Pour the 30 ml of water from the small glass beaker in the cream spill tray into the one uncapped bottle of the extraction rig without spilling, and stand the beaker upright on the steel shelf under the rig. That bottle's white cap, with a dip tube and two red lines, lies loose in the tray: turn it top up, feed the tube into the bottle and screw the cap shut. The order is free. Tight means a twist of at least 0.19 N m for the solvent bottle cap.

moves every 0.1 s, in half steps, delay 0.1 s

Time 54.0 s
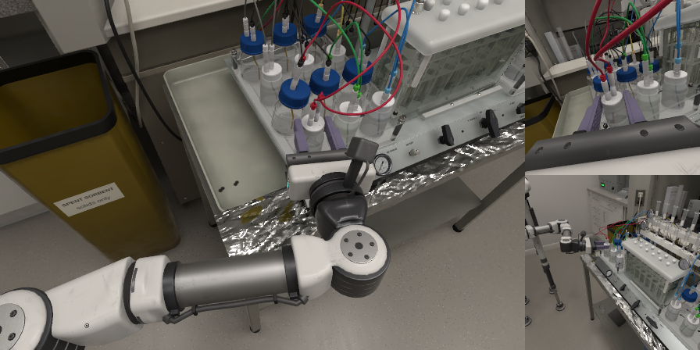C556 R519596335489509599599500511037e437597258

R500500500
hold
hold
R500500500
hold
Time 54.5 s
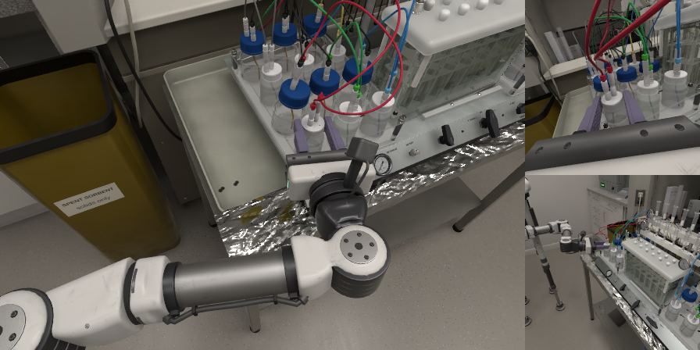C556 R519596335489510599599500511037e437597258

hold
hold
R502500501e504536498
Re511574495
Re516592492
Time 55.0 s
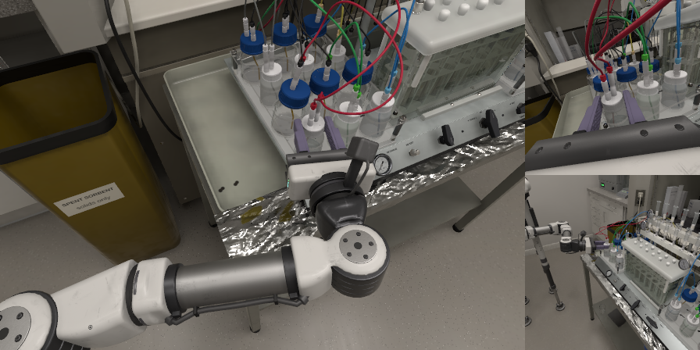C556 R519596336490510599599500511037e437600258

Re523592489
R500500500e529590487
Re533588485
Re539584484
R500498500e545582483
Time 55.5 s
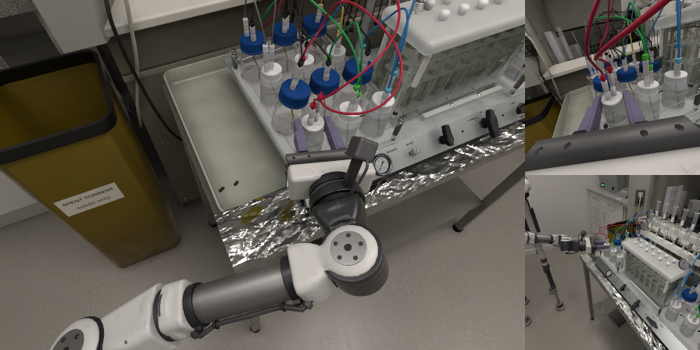C556 R519596336490510599599500510037e443623255

Re546576481
Re550572479
Re554566477
R500500500e556562477
Re556558477
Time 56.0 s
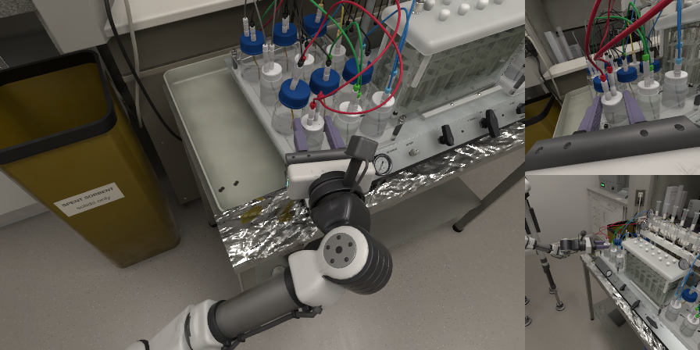C556 R519596336490511599599500510037e456642250

Re559554476
R500500500e559548476
Re559542476
R500500500e559536476
Re558532478
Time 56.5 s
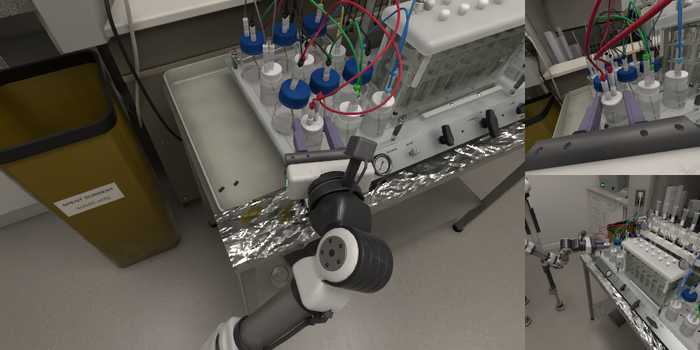C556 R519596336490511599599500510037e471655244

Re555528478
R498502499e547522480
R500504500e532516483
R499510502500506500500e511514481
R499516502499520502500
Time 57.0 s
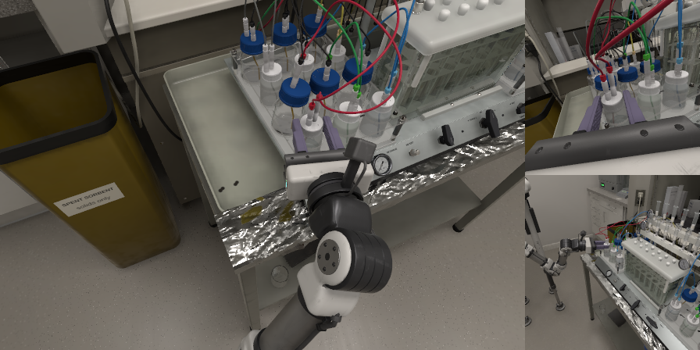C556 R519596335490510599600500510037e483661239

R496520505497538500500
R497522508496556502500
R497524508495566504500
R499524509496570505500e428494487
R497524510496570505500
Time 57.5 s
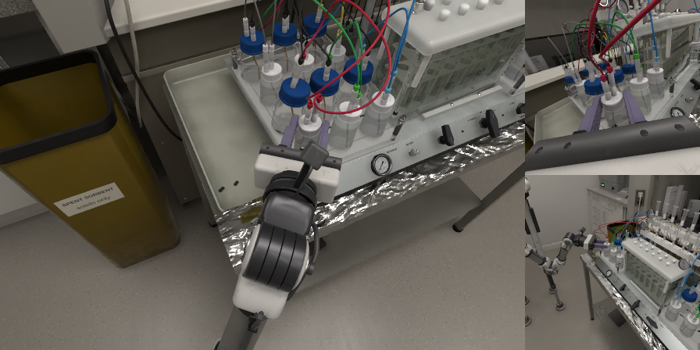C556 R519597336539508592592500461037e472664232

R497524510494570505500
R497524510495570506500
R500524510495570506500
R500524510495570506500
R502522511497572508500
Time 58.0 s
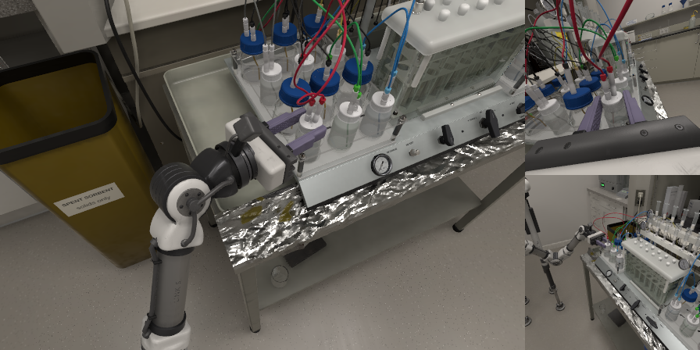C556 R520597336584508554554500416037e459655238

R503522512498570506500
R503522512498556506500
R504520515498540506500
R504520515500520507500
hold
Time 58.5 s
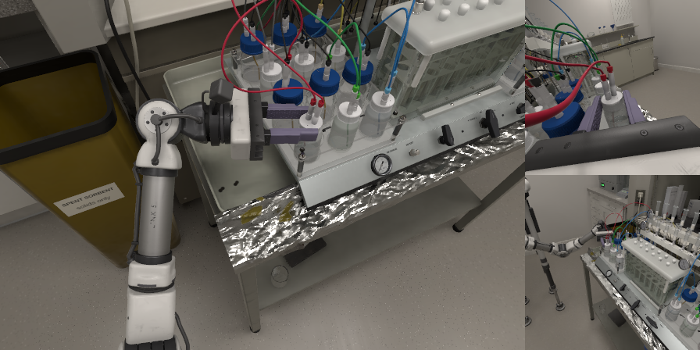C556 R520597335600508503503500400037e458636255

hold
hold
hold
hold
hold
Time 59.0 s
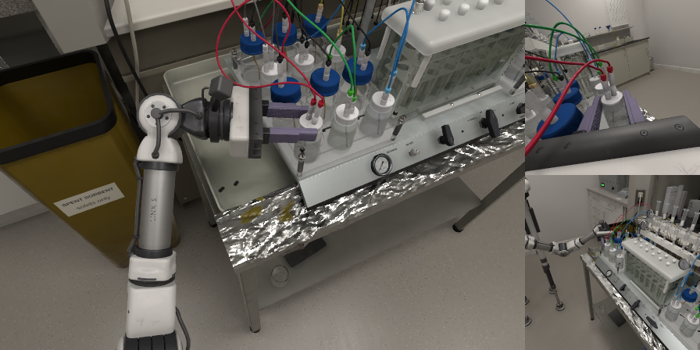C556 R520597335600508502502500400037e458636255

hold
hold
R505510504e489504492
R506500492499494504517
R505498489
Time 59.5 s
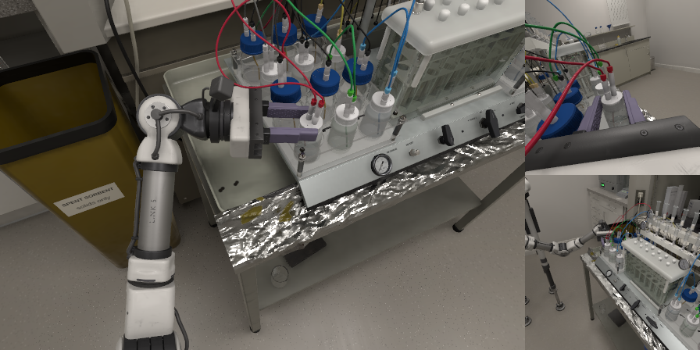C556 R521597335600509504504500400037e457636255

R501498491500498503500
hold
hold
hold
R500502500499498502500
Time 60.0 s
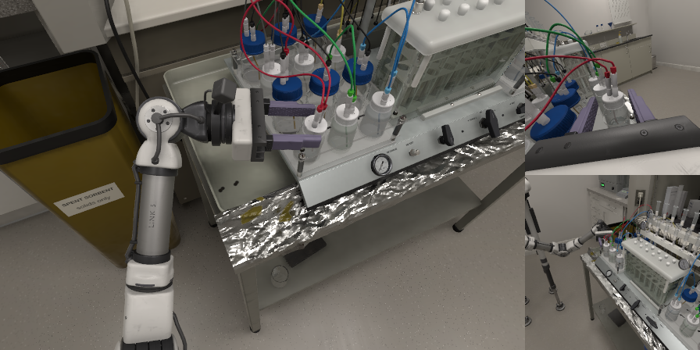C556 R521597334599510505505500400054e456638254

R503502502498488506500
R505504504498476513500
R507506507495456521500
R506506509494438523500
R503504510494426515500e483540455
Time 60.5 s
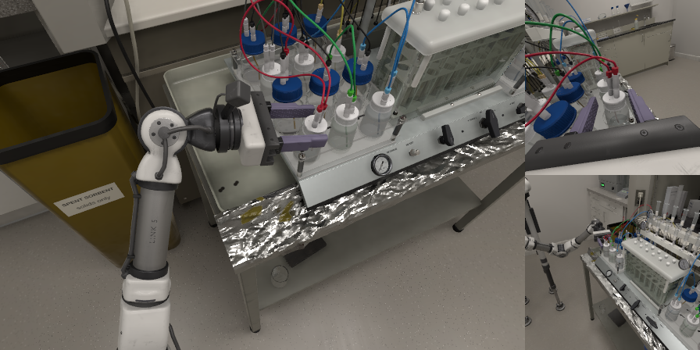C556 R522598335594521527528499404054e454640250

R497502508497422508500
R494502508499420502500
R493500507500418500500
R491500509501418498500
R490500507501418498500
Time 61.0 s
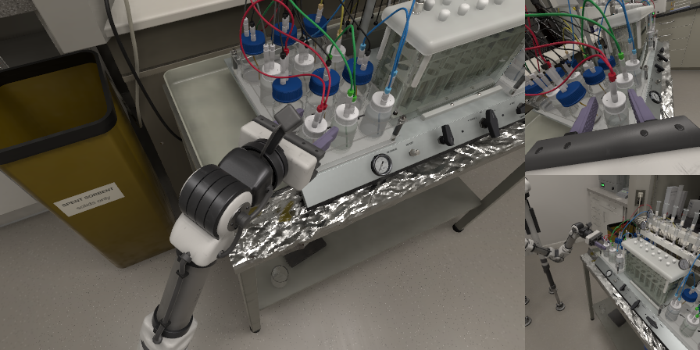C556 R522598337554527580583500444054e455651242

R488500506500418500500
R488502503500420500500e562488537
R489500502500436500500
R493502500500456500460
R497502500498476499460
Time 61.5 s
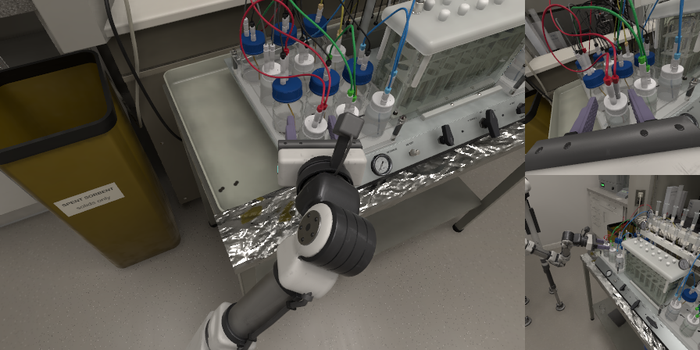C556 R519597337497526597600500503054e470651248

R499502502497490500460
R499500502499498502500
R499500502500500500460
R499502502500500500490
R499502502500500500490
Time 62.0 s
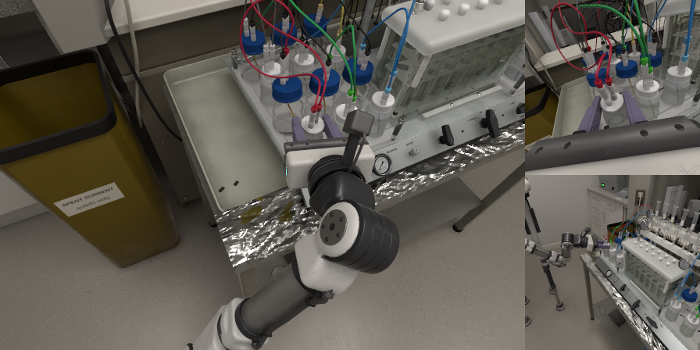C556 R519597337490526596599500510037e473650250

R497506500500500500490
R494510501500502500500
R492516501499514502500
R490522503499530502500
R491524506498548503500e447524457
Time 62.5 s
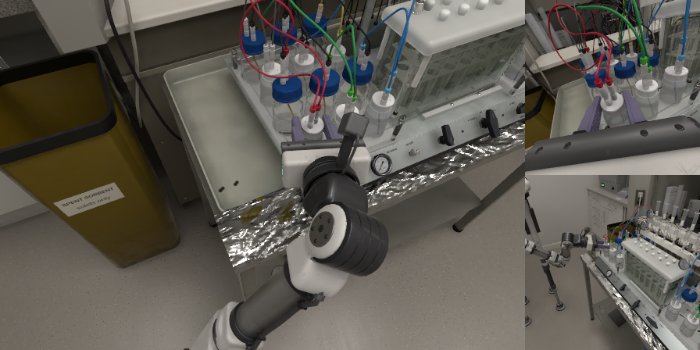C556 R519597337498525597600499502037e472651248

R494524505496564505500
R497526508495572506500
R500526507497574508500
R500526507497572508500
R500526510497572508500
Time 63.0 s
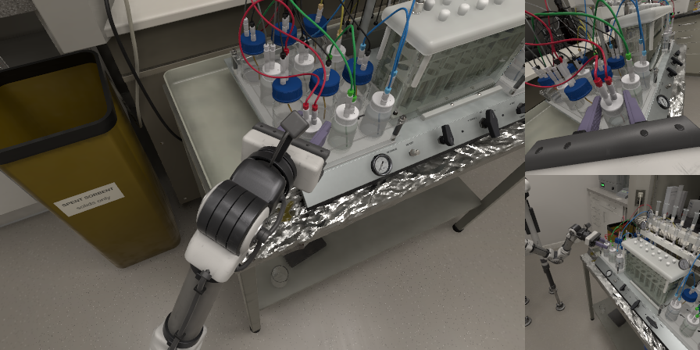C556 R521598337555524580583499444037e458653240

R500526510498572506500
R500524510499572504500
R500524510501572506500e490438547
R501522508502572504500e502430558
R501522508502560504500e511436553
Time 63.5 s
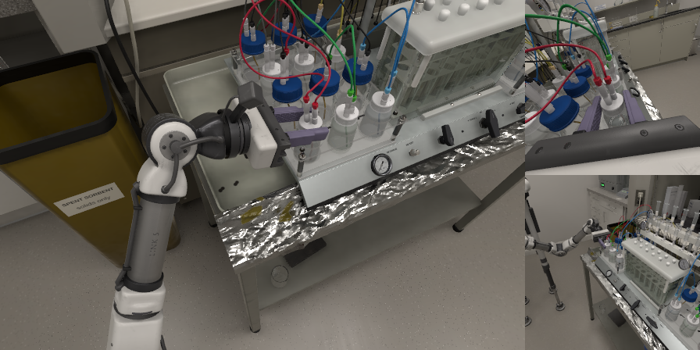C556 R522598336592525529531499405037e450640248

R501520508502542504500
R500510500502520504500
R501500491502506504517
R501498488
hold
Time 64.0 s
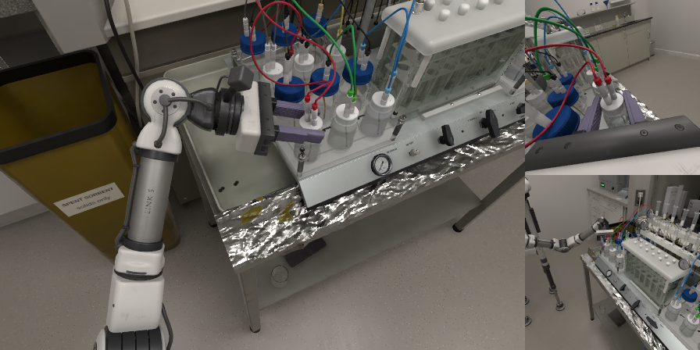C556 R523598334597525504505499400037e452630256

hold
hold
hold
R500502500500498500500
R500502503500484500500
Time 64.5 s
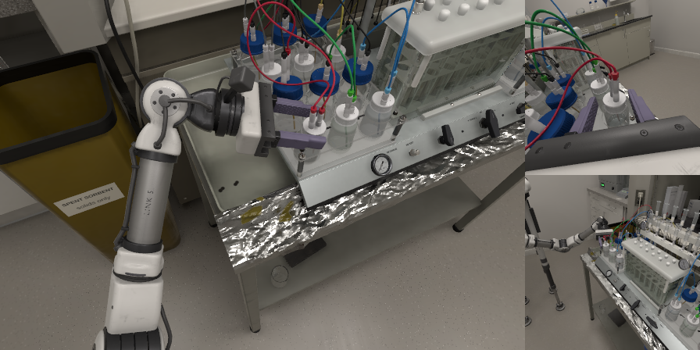C556 R523598334596526505505500400054e452631256

R501502506500466500500
R499502509500440500500
R497502510500420500500e480566436
R496500509500412500500e483556441
R494498508500414500500e495540459
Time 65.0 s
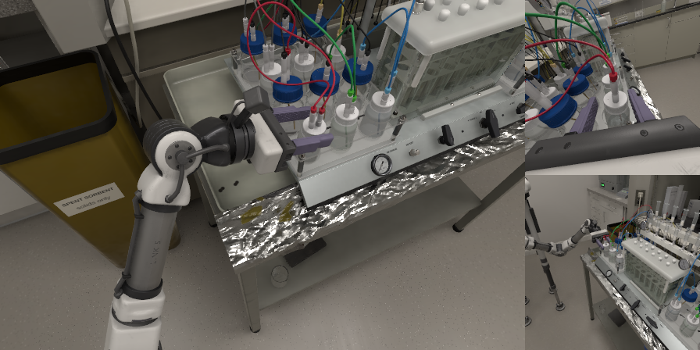C556 R522598336580527554556500417054e448644244

R493498507501418498500
R490498507501420498500
R490500507500418500500
R488502506500414500500
R488500503500416500500e570488546
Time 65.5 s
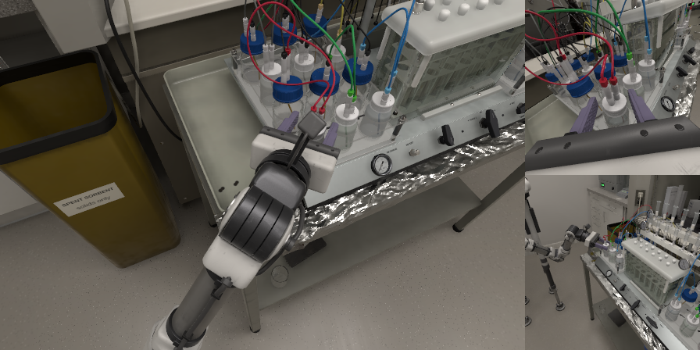C556 R521598337532527591594500467054e455650242

R489500502500432500500e556480546
R492500501500452500460e540480534
R494502501500476500460
R497500500500490500460
R497502500498498499460
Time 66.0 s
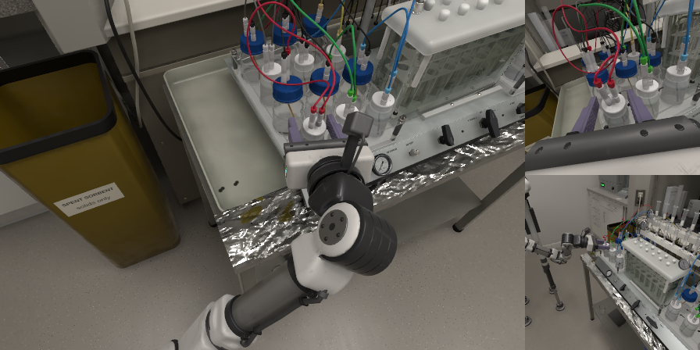C556 R519598337491526596600500510043e467647251

R499502502497500500490
R500502500499500502490
R500504500500500500490
R497508500500500500500
R494512501500504500500
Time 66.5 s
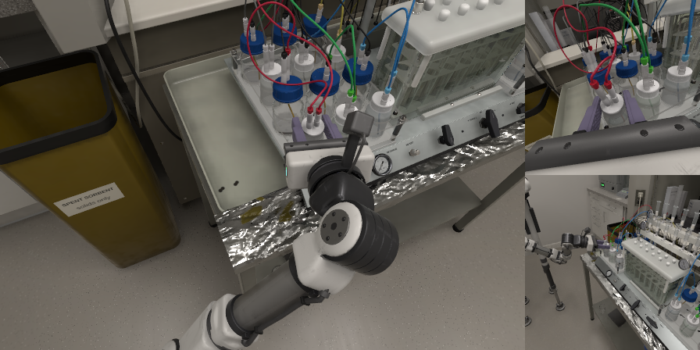C556 R519598337490526596600500510037e468647251

R492518501499516502500
R490524503497534500500
R494526505496554502500e444526452
R495526506496566505500e429516451
R498528506497572508500e426502459
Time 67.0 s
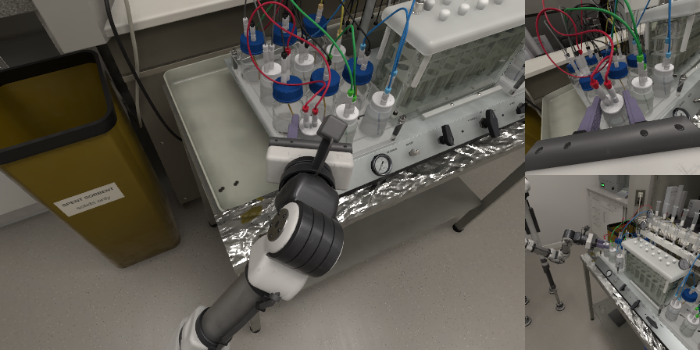C556 R519598337520524595598498480037e461650245

R500528507497574508500e432486471
R501528508495574506500e439472488
R500528510495572504500e453462503
R501528513495572504500
R501528513498574503500
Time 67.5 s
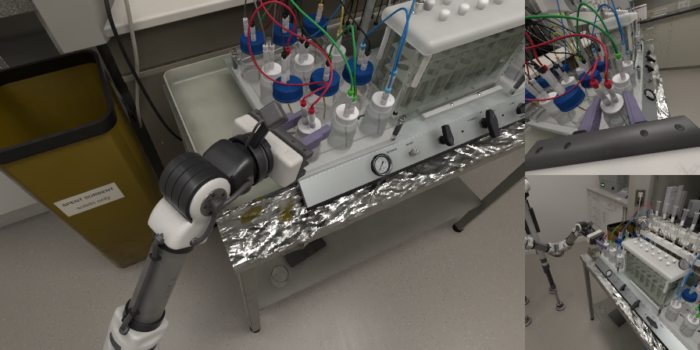C556 R522598336578526557558500419037e444642242

R502526511500574503500
R500524510500568503500
R499524512500556503500
R498522513503538502500
R497522515504518501500
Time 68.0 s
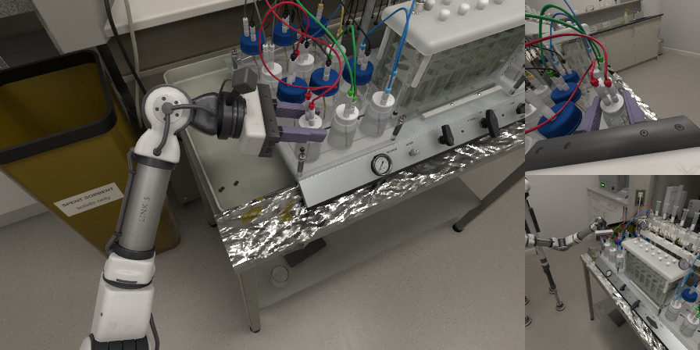C556 R523598336596526508509498400037e448630254

hold
R495522516
hold
R496518512
R496510499e489506492
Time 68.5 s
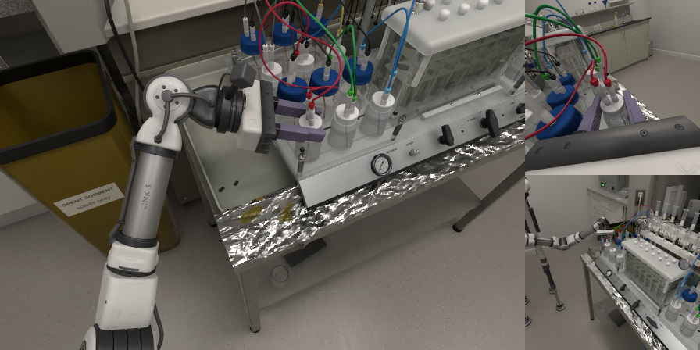C556 R523598335597526503504498400037e450627256

R497502490504498501517
R498500489
hold
R500500500502500501500
hold
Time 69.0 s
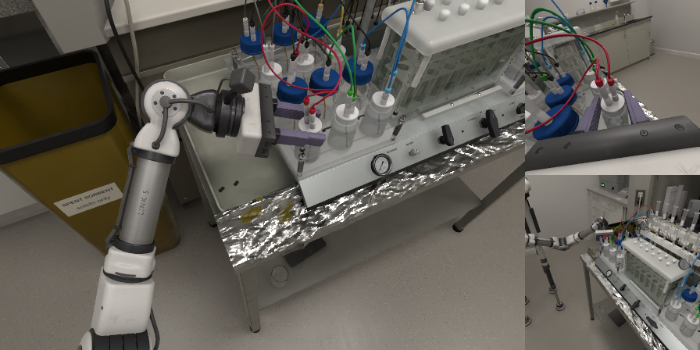C556 R523598334596526505505500400054e448628255

hold
R500500500500496500500
R499500502500482500500
R499502504499460502500
R499504509499436502500e469554443
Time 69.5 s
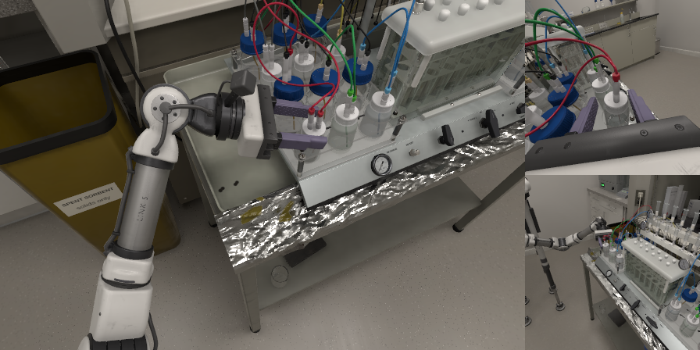C556 R523598334595527517518500402054e446632251

R497502510500418500500e470556436
R496500509501416498500e471542444
R495498506501420498500e489530465
R493500507500424500500
R493498507501422498500
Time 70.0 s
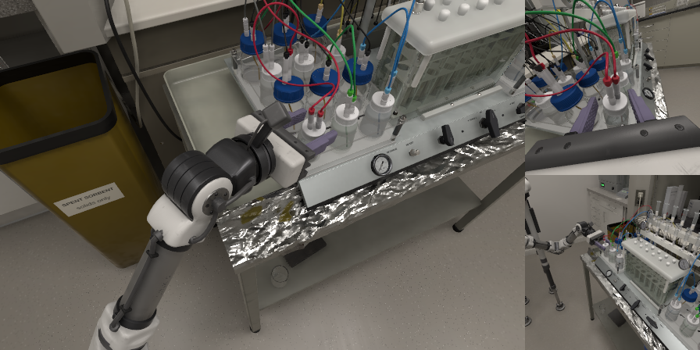C556 R522599336561527574577501436054e442642240

R490500507501420498500
R487500508500414500500
R486502505498414499500e578490556
R489500502500430500500e564478551
R490500500500452500460e545480537
